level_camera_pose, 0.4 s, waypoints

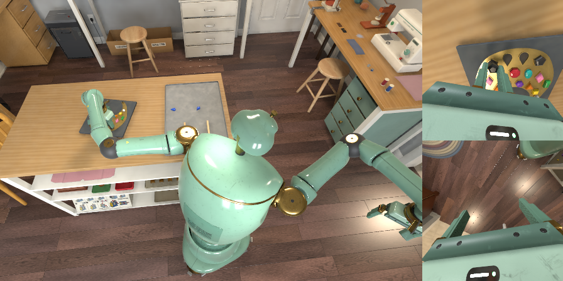R 634 816 173, 0 100 0, -83 0 56, 110. L -549 961 725, 1 100 1, -90 0 43, 21. Base. Camera 1009, 0 84 54, 100 0 0
R658704293500600500417500556110 L363740431501600501410500543021 B500500500

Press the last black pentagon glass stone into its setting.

R659704293 L363743431501600501410501543012
